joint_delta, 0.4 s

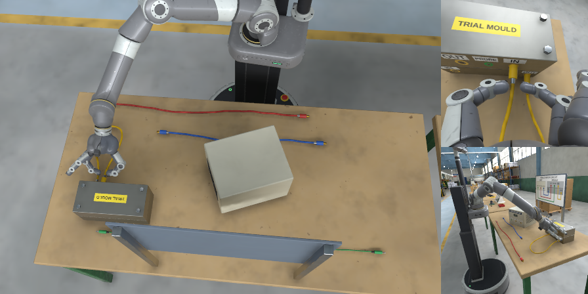R joints 68 64 33 76 9 23 5, 682 -489 942, 66 0 -75, 10 -99 9, 20, tips 0 -23 158, 30 121 159, 0 21 160, -30 120 161. Torso joints 847. Base. Camera 1115 98 2408, -39 -11 -91, -19 98 -3

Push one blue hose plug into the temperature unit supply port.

R501497500502500500500503t500498500i500503497m500502500r500503496
